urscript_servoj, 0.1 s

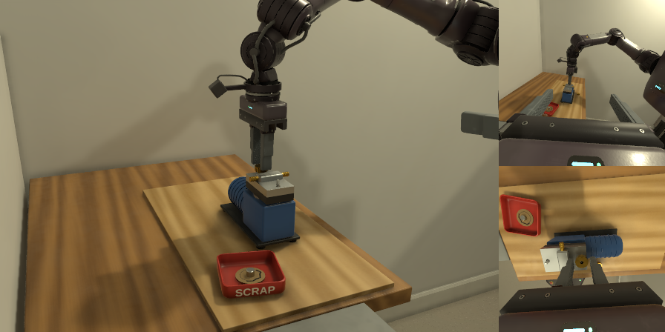R joints 122 34 -134 80 -69 30 -47, 569 -280 152, 0 0 -100, -2 -100 0, 31. L joints 56 61 -37 90 -65 58 -130, 513 173 333, -3 -99 -10, -100 2 7, 110. Torso joints 730. Base. Camera 963 470 434, -42 -85 -33, -90 44 1
servoj([2.1302, 0.5919, -2.3447, 1.4033, -1.2122, 0.5194, -0.8241]) # right
rq_move(184) # right
servoj([0.9810, 1.0598, -0.6461, 1.5681, -1.1280, 1.0203, -2.2692]) # left
rq_move(0) # left
set_torso([0.730])
set_base([0.000, 0.000, 0.0000])

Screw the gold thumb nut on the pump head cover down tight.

servoj([2.1293, 0.5920, -2.3457, 1.4043, -1.2111, 0.5184, -1.3226]) # right
set_base([0.000, 0.000, 0.0002])
